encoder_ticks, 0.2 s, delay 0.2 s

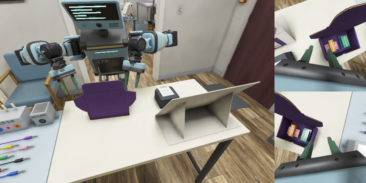R joints 134 44 -81 99 92 -83 27, 587 -179 185, 36 23 -90, 51 -86 -2, 48. L joints 143 37 -94 95 -83 75 -152, 596 137 185, 35 -23 -91, -52 -85 2, 48. Torso joints 342. Base. Camera 1200 84 618, -77 11 -62, 16 99 -2
3572,2543,1125,3170,3092,1109,2350,48,3672,2471,981,3130,1104,2900,318,48,342,0,0,2048

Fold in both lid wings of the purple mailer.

3555,2516,1150,3111,3076,1163,2237,48,3646,2503,1010,3092,1099,2853,166,48,342,0,0,2048
